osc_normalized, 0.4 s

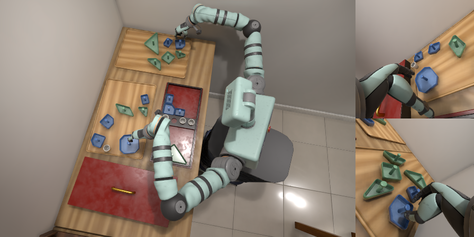R 642 -407 66, 0 0 -100, 92 38 0, 13, tips 13 21 104, 13 57 105, 6 36 63. L 559 250 127, 0 0 -100, -83 -57 0, 81, tips 13 10 103, 18 -89 104, 3 -90 105. Base. Camera 352 363 978, 10 -30 -95, -92 -40 3

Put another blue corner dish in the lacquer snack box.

[0.003, 0.007, -0.115, 0.000, 0.000, 0.000, 0.85, 0.001, 0.030, -0.003, 0.002, -0.028, -0.003, 0.000, 0.000, -0.010, 0.000, 0.000, 0.000, 0.000, 0.000, 0.000, -1.00, 0.000, 0.000, 0.000, 0.000, 0.000, 0.000, 0.000, 0.000, 0.000, 0.000, 0.000, 0.000]
